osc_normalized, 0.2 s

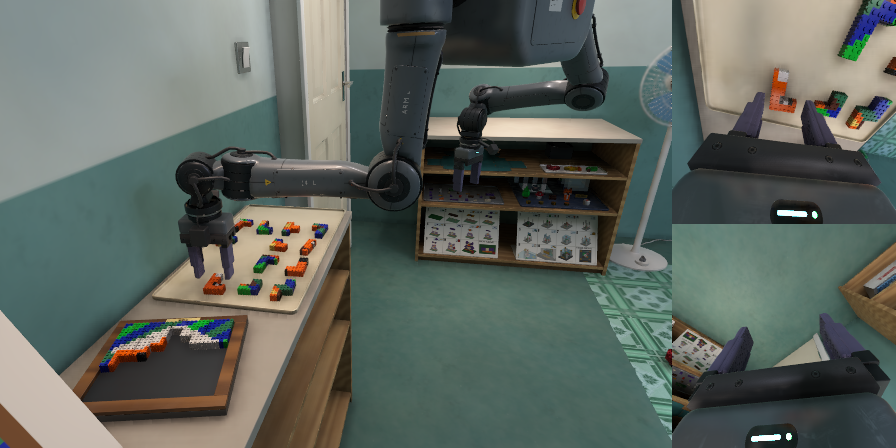R 267 -379 29, 0 0 -100, 0 100 0, 94. L 322 509 48, 0 0 -100, -77 -64 0, 52. Base. Camera -403 839 481, 67 -62 -40, -69 -72 -2

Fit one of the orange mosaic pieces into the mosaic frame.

[0.000, 0.000, 0.000, 0.000, 0.000, 0.000, -1.00, 0.001, 0.000, -0.063, 0.000, 0.000, 0.000, -0.12, 0.000, 0.000, 0.000]
